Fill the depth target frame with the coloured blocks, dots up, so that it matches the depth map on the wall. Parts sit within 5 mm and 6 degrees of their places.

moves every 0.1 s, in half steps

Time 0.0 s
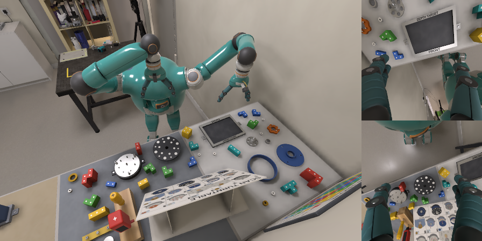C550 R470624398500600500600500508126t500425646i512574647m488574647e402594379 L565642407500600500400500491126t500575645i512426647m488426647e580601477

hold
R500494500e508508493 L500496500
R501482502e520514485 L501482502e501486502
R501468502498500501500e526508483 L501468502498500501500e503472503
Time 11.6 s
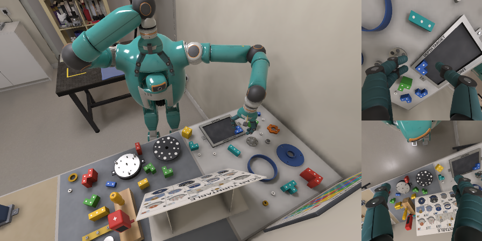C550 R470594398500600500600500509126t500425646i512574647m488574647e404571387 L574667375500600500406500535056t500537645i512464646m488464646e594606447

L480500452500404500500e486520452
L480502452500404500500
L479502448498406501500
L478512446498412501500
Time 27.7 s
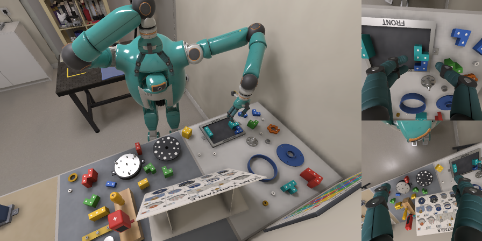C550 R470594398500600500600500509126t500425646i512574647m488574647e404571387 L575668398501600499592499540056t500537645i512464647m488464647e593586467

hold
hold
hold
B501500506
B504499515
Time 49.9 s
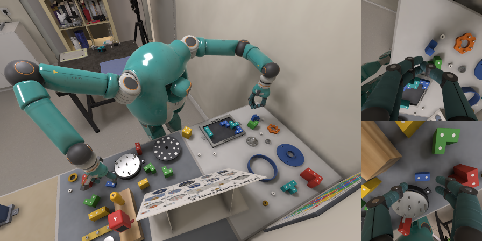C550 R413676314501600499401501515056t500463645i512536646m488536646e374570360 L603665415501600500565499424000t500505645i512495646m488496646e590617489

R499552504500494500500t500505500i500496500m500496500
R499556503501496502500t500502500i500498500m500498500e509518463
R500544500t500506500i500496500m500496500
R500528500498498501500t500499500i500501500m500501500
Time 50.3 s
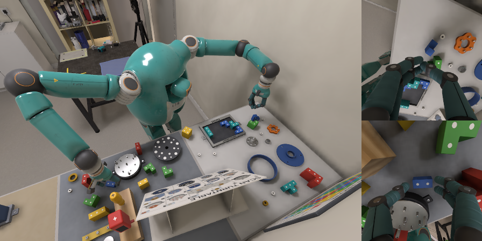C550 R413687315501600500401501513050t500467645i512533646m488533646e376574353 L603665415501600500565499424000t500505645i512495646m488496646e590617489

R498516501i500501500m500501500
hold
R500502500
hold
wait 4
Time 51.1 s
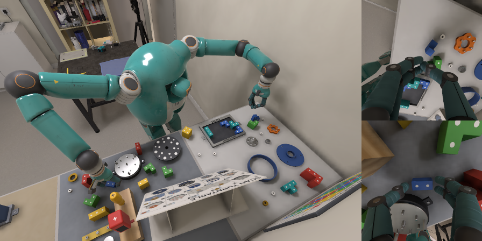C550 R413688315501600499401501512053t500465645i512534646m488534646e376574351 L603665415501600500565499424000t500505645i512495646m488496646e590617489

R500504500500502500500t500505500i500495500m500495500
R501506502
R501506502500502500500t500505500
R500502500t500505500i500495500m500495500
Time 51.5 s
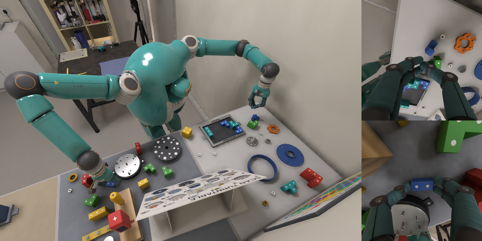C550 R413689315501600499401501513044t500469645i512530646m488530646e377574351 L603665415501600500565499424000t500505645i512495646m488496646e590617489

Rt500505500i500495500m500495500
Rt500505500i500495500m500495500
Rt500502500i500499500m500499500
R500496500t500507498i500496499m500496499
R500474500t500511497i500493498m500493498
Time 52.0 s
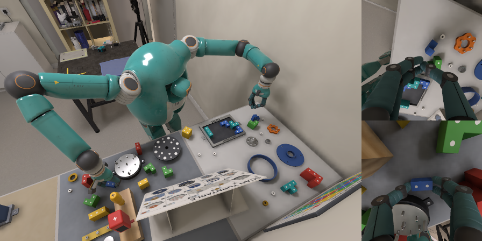C550 R413688315501600499401501513040t500471646i512528647m488528647e377574351 L603665415501600500565499424000t500505645i512495646m488496646e590617489

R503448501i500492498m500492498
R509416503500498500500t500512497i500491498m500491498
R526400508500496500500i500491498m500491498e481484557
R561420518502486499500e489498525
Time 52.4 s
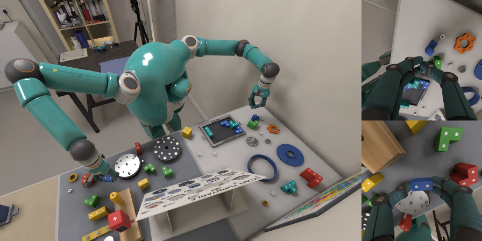C550 R417670316501600499401501511039t500472645i512528647m488528647e373570361 L603665415501600500565499424000t500505645i512495646m488496646e590617489

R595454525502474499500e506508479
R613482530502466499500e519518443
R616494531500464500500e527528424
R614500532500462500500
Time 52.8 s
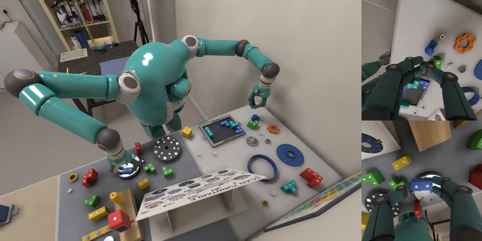C550 R440666323500600499401500486039t500472645i512528647m488528647e376573352 L603665415501600500565499424000t500505645i512495646m488496646e590617489

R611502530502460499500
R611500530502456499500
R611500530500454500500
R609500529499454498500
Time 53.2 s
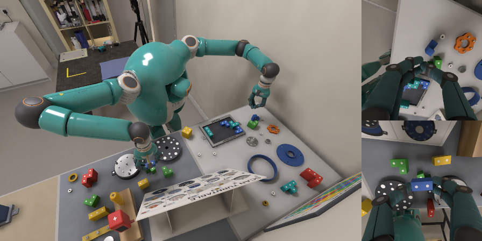C550 R464666330500600499411500455039t500472645i512528647m488528647e390583331 L603665415501600500565499424000t500505645i512495646m488496646e590617489

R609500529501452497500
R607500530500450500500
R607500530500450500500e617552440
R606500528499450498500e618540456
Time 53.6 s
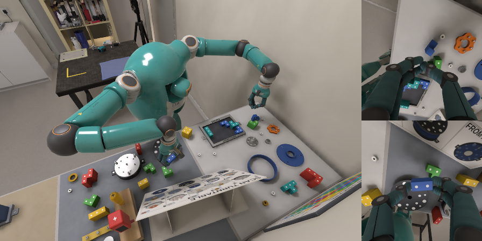C550 R487666337501600500433500426039t500472645i512528647m488528647e412596315 L603665415501600500565499424000t500505645i512495646m488496646e590617489

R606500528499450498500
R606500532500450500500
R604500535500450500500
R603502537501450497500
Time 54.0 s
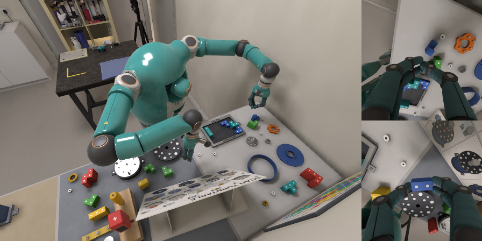C550 R509665344501600500465500406039t500472645i512528647m488528647e439604310 L603665415501600500565499424000t500505645i512495646m488496646e590617489

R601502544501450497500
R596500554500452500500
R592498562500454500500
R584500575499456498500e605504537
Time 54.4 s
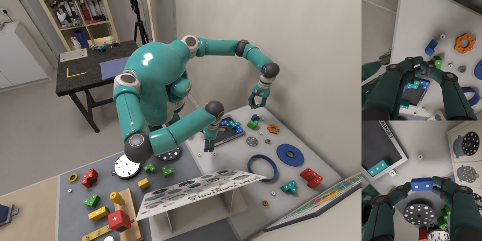C550 R530665356500600501500501400039t500472645i512528647m488528647e463608314 L603665415501600500565499424000t500505645i512495646m488496646e590617489

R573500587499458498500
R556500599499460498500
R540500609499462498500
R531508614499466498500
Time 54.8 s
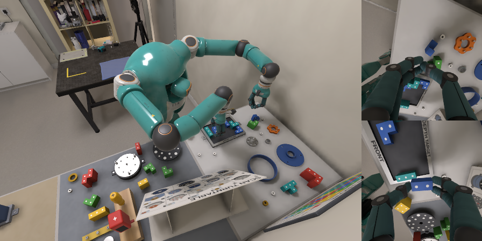C550 R541666378501600500530499404039t500472645i512528647m488528647e483609325 L603665415501600500565499424000t500505645i512495646m488496646e590617489

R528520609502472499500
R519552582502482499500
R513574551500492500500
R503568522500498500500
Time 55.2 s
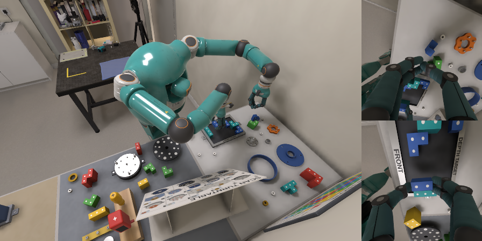C550 R544677394500600500540500409039t500472645i512528647m488528647e495615336 L603665415501600500565499424000t500505645i512495646m488496646e590617489

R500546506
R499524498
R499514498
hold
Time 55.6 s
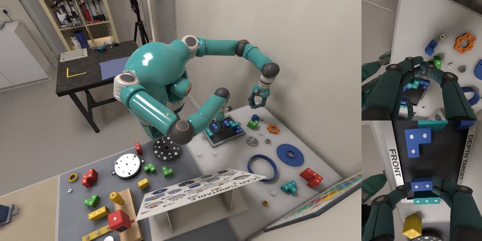C550 R544682394501600500540500408039t500472645i512528647m488528647e496619336 L603665415501600500565499424000t500505645i512495646m488496646e590617489

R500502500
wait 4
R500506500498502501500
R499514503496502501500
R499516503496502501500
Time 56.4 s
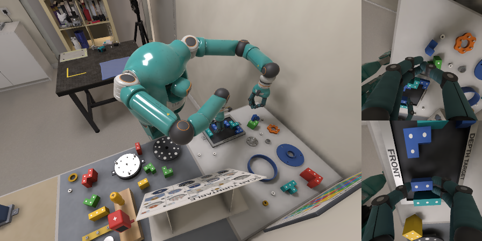C550 R544684394500600499539499408039t500472645i512528647m488528647e496620337 L603665415501600500565499424000t500505645i512495646m488496646e590617489

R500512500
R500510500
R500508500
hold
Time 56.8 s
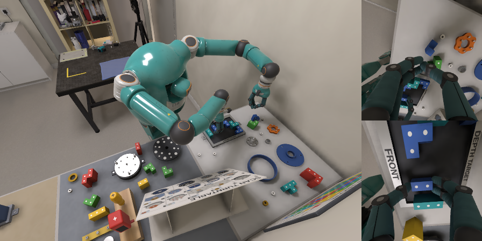C550 R544686394500600498539498408039t500472645i512528647m488528647e496621337 L603665415501600500565499424000t500505645i512495646m488496646e590617489

hold
hold
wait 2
R500502500t500508498i500493499m500493499 L501500496500520500500i500500499m500501499
Rt500502500i500498500m500498500 L501502489500542500500t500508501i500492501m500492501
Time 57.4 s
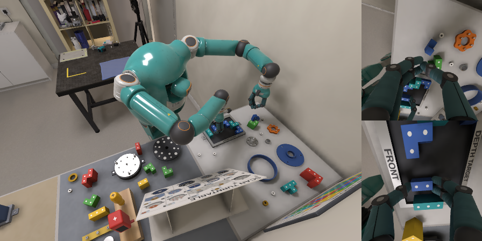C550 R544687394500600498539498408039t500472645i512528647m488528647e496621337 L603665415501600500557499418000t500505645i512495646m488496646e590617489

Rt500499500i500501500m500501500 L499502484500566500500t500520501i500478501m500479501
R500494500t500498500i500502500m500502500 L498502482500586500500t500530501i500473501m500475501
R500474500t500497500i500504500m500504500 L500502481500596500500t500525500i500479500m500480500
R497452499t500495500i500505500m500505500 L501502483500600500500t500517499i500484499m500482499
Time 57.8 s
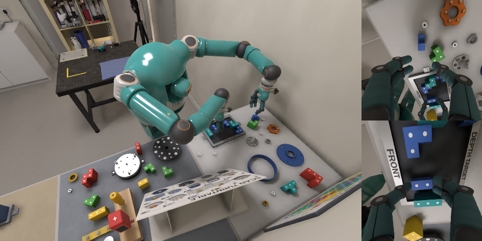C550 R544683394500600498539498408044t500469646i512531647m488531647e496620337 L603666411500600500497500400044t500533646i512470647m488473647e590617485

R489426487t500492500i500506500m500507500 L499502484500600500500m500489499
R476412472t500494500m500505500 L499502485499600498500
R453430446 L499502485499602498500i500498500
R431462424i500502500 L499502485500602500500
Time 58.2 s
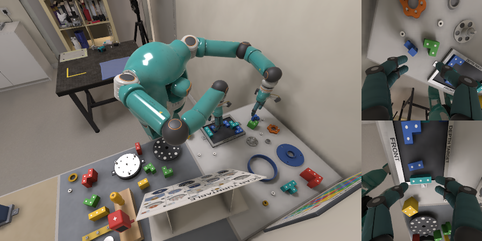C550 R537668386501600498539498408056t500463646i512536647m488536647e491611331 L603666408500600500430500429057t500538645i512463646m488464647e590616482

R422484412502500499500 L499504484500600500500
R419494409 L499504484500600500500
R419498409503500501500 L497504486500600500500
R420498411 L497504486500600500500
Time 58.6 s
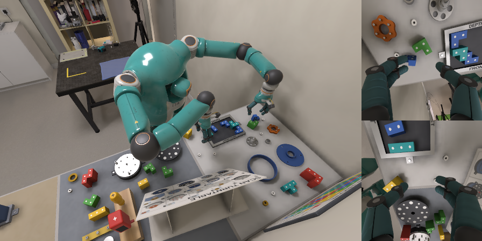C550 R520666366502600500539499408056t500463646i512536647m488536647e467609316 L603667404500600501400500495057t500538645i512463647m488464647e590616478

R424496416 L499506485499602498500
R430496422 L499510485499600498500
R446498440e411480487 L499512485500594500500
R463500459500500500500e439482495 L499514485500582500500
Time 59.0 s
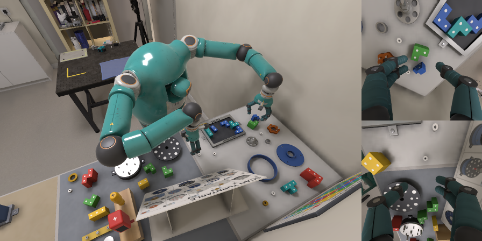C550 R507666351502600500539499408056t500463646i512536647m488536647e444605311 L603669401501600501421500561057t500538645i512463647m488464647e590617475

R483500480 L501520489500552500500
L500528494500522500500
L501522496500506500500
L499514498
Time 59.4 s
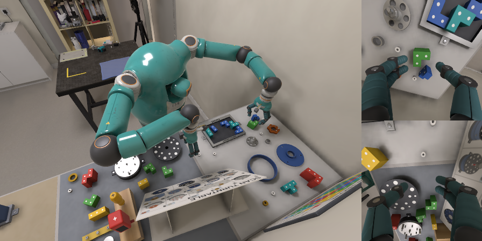C550 R505666350502600500539499408056t500463646i512536647m488536647e440604310 L603674400500600501433500574057t500538645i512463647m488464647e589619473

R499500498 L500506500
hold
R500500500
hold
L500504500
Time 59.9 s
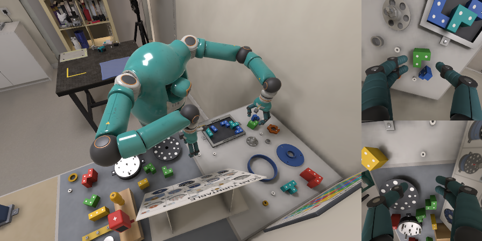C550 R505666350502600500539499408056t500463646i512536647m488536647e440604310 L603674400501600501432500574057t500538645i512463647m488464647e589619473

L499516498t500496500i500503500m500503500
L497530497500502500500t500498500i500502500m500502500
L497530499t500496500i500503500m500503500
L499524498t500500501i500501500m500501500
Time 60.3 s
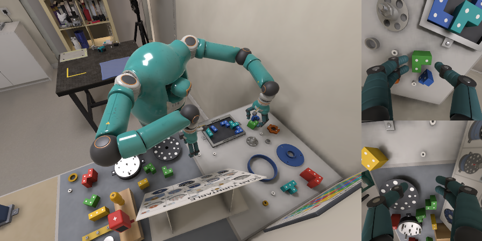C550 R505666350502600500539499408056t500463646i512536647m488536647e440604310 L602680399501600501433500574052t500535645i512465647m488466647e589621473

L500516500t500500501
L500510500t500501500
hold
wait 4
L500502500t500495500i500505500m500505500
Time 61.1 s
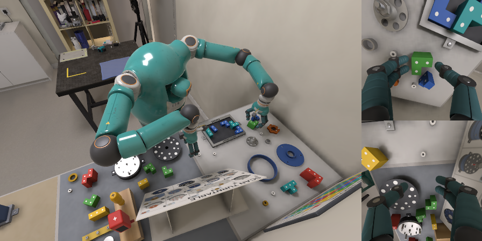C550 R505666350502600500539499408056t500463646i512536647m488536647e440604310 L602682399501600501433500574053t500536645i512466647m488466647e589623473

L500506500
Lt500495500i500505500m500505500
Lt500495500i500505500m500505500
Lt500495500i500505500m500505500
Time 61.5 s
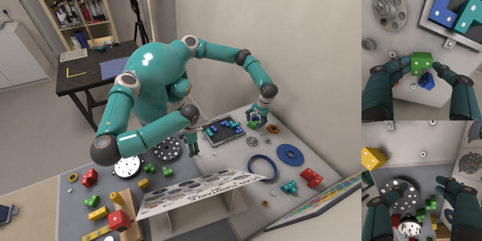C550 R505666350502600500539499408056t500463646i512536647m488536647e440604310 L602682399501600501433500574042t500530646i512471647m488471647e589623473

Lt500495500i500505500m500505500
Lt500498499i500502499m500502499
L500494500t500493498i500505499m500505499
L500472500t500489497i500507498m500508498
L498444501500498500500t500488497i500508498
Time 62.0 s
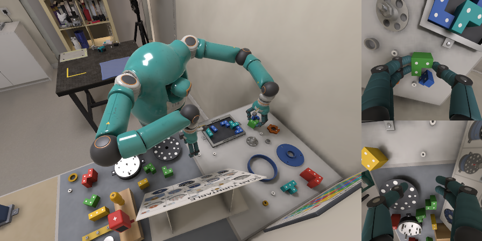C550 R505666350502600500539499408056t500463646i512536647m488536647e440604310 L602678399501600501433500574039t500529645i512472647m488472647e589622473

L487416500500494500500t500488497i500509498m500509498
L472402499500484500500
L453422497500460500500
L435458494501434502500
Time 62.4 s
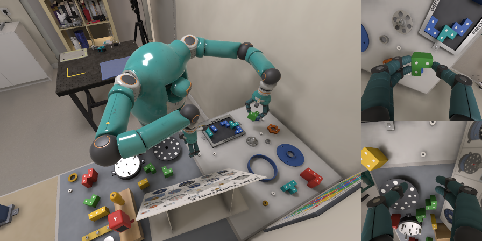C550 R505666350502600500539499408056t500463646i512536647m488536647e440604310 L595661399501600500419501558039t500528645i512472647m488472647e590613473

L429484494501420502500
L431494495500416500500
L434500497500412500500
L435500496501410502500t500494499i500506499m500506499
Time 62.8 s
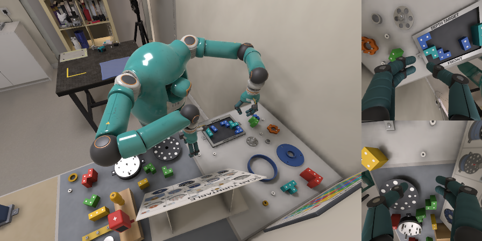C550 R505666350502600500539499408056t500463646i512536647m488536647e440604310 L580660398501600500400501499020t500518643i512481645m488481645e589614472

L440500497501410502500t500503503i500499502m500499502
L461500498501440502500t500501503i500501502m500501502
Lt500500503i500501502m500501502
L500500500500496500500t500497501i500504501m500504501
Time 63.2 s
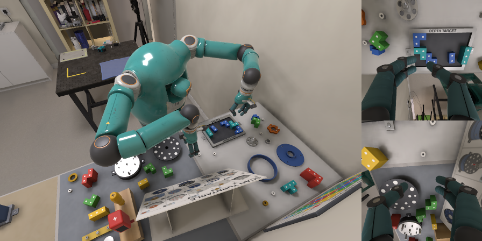C550 R505666350502600500539499408056t500463646i512536647m488536647e440604310 L573660398501600501406501465019t500518646i512482647m488482647e589614470

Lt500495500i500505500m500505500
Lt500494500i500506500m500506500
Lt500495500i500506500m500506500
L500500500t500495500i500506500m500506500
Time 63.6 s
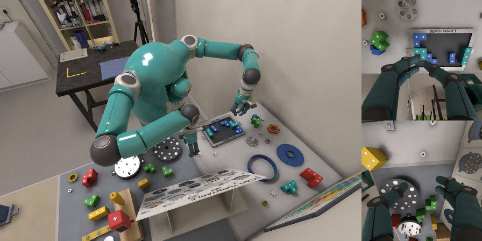C550 R505666350502600500539499408056t500463646i512536647m488536647e440604310 L574660398501600501406501465006t500512646i512488647m488488647e589614470

Lt500495500i500506500m500506500
L507502502500502500500t500507500i500495500m500495500
L527506506500512500500t500516500i500485500m500485500
L551510508500526500500t500521500i500481500m500481500
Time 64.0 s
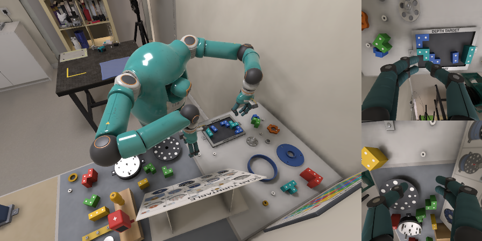C550 R505666350502600500539499408056t500463646i512536647m488536647e440604310 L577661398501600501404501471019t500519646i512483647m488483647e589614471

L573514511500544500500t500522500i500479500m500477500
L587518515500560500500i500484500
L592518516500568500500
L591522514500568500500
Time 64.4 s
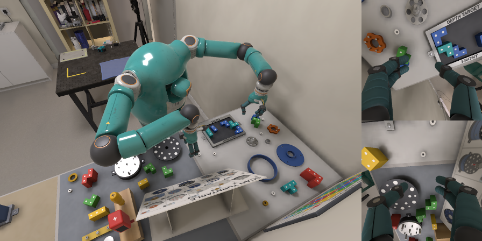C550 R505666350502600500539499408056t500463646i512536647m488536647e440604310 L596664401500600501401500514055t500537646i512465647m488465647e590615475

L587530513499562498500
L574538513499548498500
L545538508500528500500
L518532503
